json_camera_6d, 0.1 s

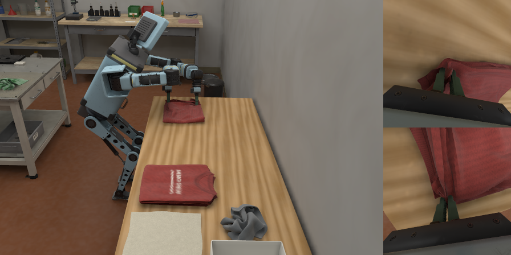R -169 -194 2379, -2 95 30, 4 30 -95, 6. L 37 -174 2377, -1 97 23, 4 23 -97, 13. Base. Camera 1041, 2 -87 -49
{"right": {"position": [-0.169, -0.194, 2.379], "rotation": [0.999, 0.010, 0.045, 0.040, 0.302, -0.953], "gripper": 0.006}, "left": {"position": [0.037, -0.174, 2.377], "rotation": [0.999, -0.005, 0.044, 0.044, 0.227, -0.973], "gripper": 0.013}, "base": [0.000, 0.000, 0.000]}

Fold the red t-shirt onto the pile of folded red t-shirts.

{"right": {"position": [-0.168, -0.194, 2.379], "rotation": [0.999, 0.011, 0.046, 0.040, 0.302, -0.953], "gripper": 0.004}, "left": {"position": [0.037, -0.169, 2.376], "rotation": [0.999, -0.006, 0.044, 0.044, 0.181, -0.983], "gripper": 0.006}, "base": [0.000, 0.000, 0.000]}
